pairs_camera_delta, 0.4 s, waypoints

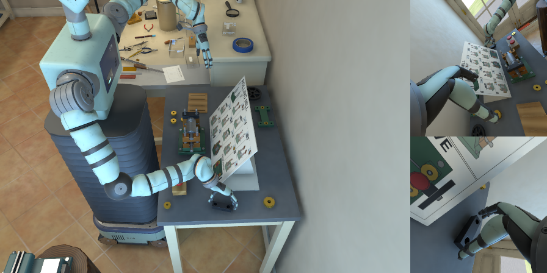R 67 261 1211, -6 83 56, 98 17 -14, 81, tips 13 -10 103, 18 88 105, 3 89 105. L -9 -335 1360, 0 66 75, -45 -67 59, 81, tips 13 11 103, 18 -89 104, 3 -89 106. Base. Camera 1113, 0 -66 -75

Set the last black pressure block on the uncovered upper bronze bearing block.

R: position x=+0 y=+9 z=+10 rotation rx=+0.0 ry=+0.0 rz=-0.1 thumb thumb_x=+0 thumb_y=+0 thumb_z=+0 index index_x=+0 index_y=+1 index_z=+0 middle middle_x=+0 middle_y=+0 middle_z=+0 | L: position x=+0 y=+0 z=+0 thumb thumb_x=+0 thumb_y=+0 thumb_z=+0 index index_x=+0 index_y=+1 index_z=+0 middle middle_x=+0 middle_y=+0 middle_z=+0
